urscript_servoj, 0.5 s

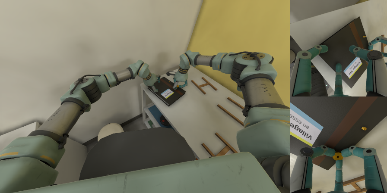R joints 92 39 -114 69 -104 82 -125, 588 -331 800, 0 0 -100, 64 -77 0, 17, tips 0 -18 130, 13 8 129, -13 9 130. L joints 76 0 -85 65 -126 66 -12, 607 -160 827, 27 -46 -85, 43 -73 53, 63, tips 0 40 146, 34 -20 147, -34 -20 147. Torso joints 311. Base. Head -8 51. Camera 101 -13 1341, 62 -9 -78, -14 -99 0
servoj([1.6023, 0.6856, -1.9909, 1.2119, -1.8114, 1.4316, -2.1885]) # right
rq_move(225) # right
set_thumb([0.000, -0.018, 0.130]) # right
set_index([0.013, 0.008, 0.129]) # right
set_middle([-0.013, 0.009, 0.130]) # right
servoj([1.3187, 0.0037, -1.4891, 1.1371, -2.2041, 1.1457, -0.2024]) # left
rq_move(141) # left
set_thumb([0.000, 0.040, 0.146]) # left
set_index([0.034, -0.020, 0.147]) # left
set_middle([-0.034, -0.020, 0.147]) # left
set_torso([0.311])
set_base([0.000, 0.000, 0.0000])
set_head([-0.1409, 0.8887])

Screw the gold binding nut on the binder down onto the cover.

servoj([1.5687, 0.7019, -1.9137, 1.2248, -1.8906, 1.4853, -0.9780]) # right
rq_move(252) # right
set_thumb([0.000, -0.002, 0.121]) # right
set_index([-0.004, -0.003, 0.117]) # right
set_middle([0.004, -0.003, 0.116]) # right
servoj([1.3081, 0.0019, -1.4933, 1.1313, -2.2103, 1.1370, -0.2005]) # left
rq_move(130) # left
set_thumb([0.000, 0.040, 0.147]) # left
set_index([0.035, -0.024, 0.147]) # left
set_middle([-0.037, -0.027, 0.148]) # left
set_base([0.000, 0.000, -0.0001])
